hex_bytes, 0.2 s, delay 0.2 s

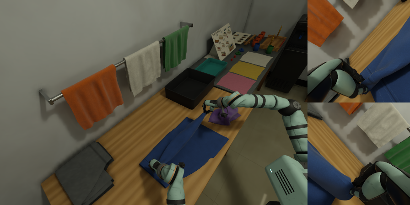R 254 697 644, -15 98 14, -73 -21 65, 0, tips 13 28 104, 18 41 105, 4 41 107. L -63 790 347, -15 98 13, 73 20 -66, 0, tips 13 -28 105, 18 -42 105, 3 -40 105. Base. Camera 1644, -6 68 73, 100 9 0

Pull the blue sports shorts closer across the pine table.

80A8007FD800800800FFF8008008008008008008008008007FA7B3813800800800FFF8008008008008008008008008007AE802800
